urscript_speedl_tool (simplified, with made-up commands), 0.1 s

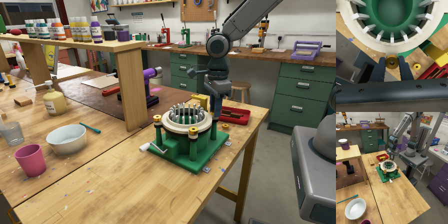R 152 313 623, 0 100 0, -21 0 98, 26. Camera 1312, -2 44 90, 100 4 0

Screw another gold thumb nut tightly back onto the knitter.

speedl(in_tool([0.000, 0.000, 0.000, 0.00, 0.00, 0.13]), a=5)
rq_move(255)
